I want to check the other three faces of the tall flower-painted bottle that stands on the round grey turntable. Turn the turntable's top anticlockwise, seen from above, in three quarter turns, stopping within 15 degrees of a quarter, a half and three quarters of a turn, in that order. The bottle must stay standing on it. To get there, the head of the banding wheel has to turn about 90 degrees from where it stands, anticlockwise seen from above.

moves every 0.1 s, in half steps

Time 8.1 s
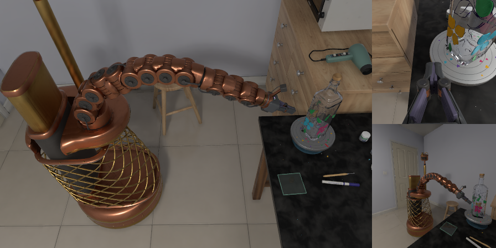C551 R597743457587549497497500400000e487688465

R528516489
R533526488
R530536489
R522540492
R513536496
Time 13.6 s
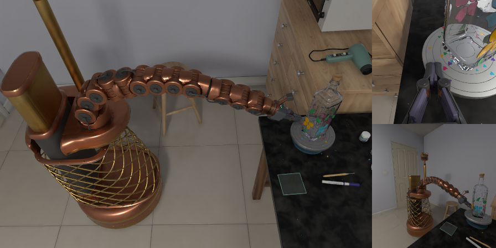C551 R604753454587549497497500400000e493702464

R479506480
R476506473
R472506463
R473506457
R478506451
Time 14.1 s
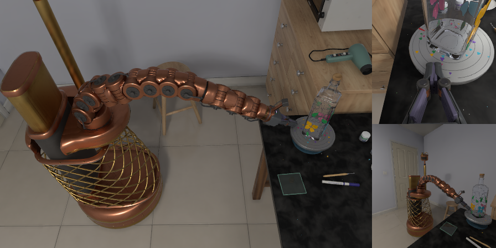C551 R598752446587549497496500400000e488698456

R484506450
R493506450
R499506449
R507506450
R511506451
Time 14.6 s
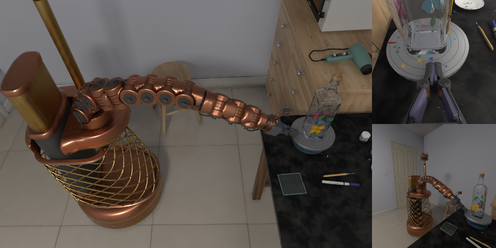C551 R597752433587549497497500400000e487700446

R514506456
R517506462
R515506472
R511506482
R506506489
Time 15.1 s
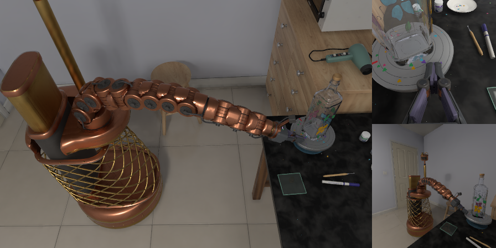C551 R600752426587549497497500400000e489705441

hold
hold
R498496500
R498488500
R500476500
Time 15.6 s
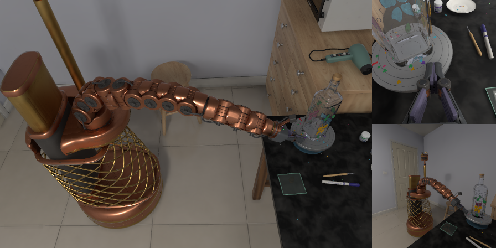C551 R600751426587550497497500400000e489704442

R499474504
R486476520
R471482536e473454515
R465488559
R471498574
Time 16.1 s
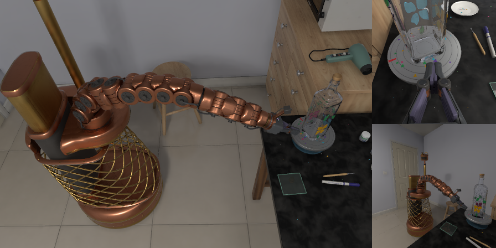C551 R595746435587549497497500400000e485695446

R490502581
R513506573
R530508568
R537512553
R538518539
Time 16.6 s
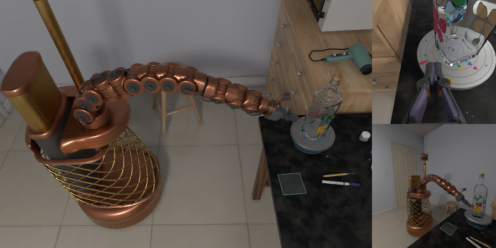C551 R599747450587550498497500400000e489694460

R536514529
R525506517
R513506506
R504504503
hold
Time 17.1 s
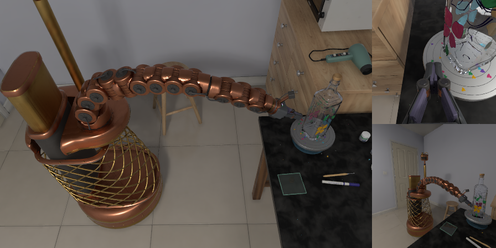C551 R605749455587550497497500400000e493701464

R500500500
hold
R500508500
R499518504
R499522504
